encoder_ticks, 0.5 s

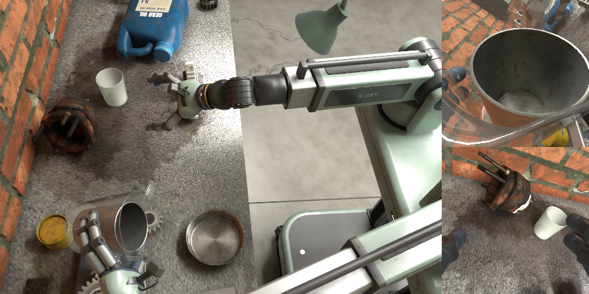R joints -8 94 37 -38 -40 108, 707 -182 239, 84 -29 -46, -10 -91 40, 102, tips 0 -60 145, 12 59 146, -12 59 146. L joints 20 90 260 85 -93 -61, 759 172 303, 29 -95 -8, -48 -7 -87, 102, tips 0 62 145, 12 -58 147, -12 -57 147. Torso joints 672. Camera 573 446 996, -3 -54 -84, -100 5 0
1962,3114,37,1612,1588,3272,102,0,-60,145,12,59,146,-12,59,146,2277,3074,260,3017,987,1351,102,0,62,145,12,-58,147,-12,-57,147,672

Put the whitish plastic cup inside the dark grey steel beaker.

2054,3060,113,1576,1562,3529,102,0,-60,145,12,59,146,-12,59,146,2277,3074,259,3018,987,1351,88,0,30,145,12,-33,148,-12,-35,147,672
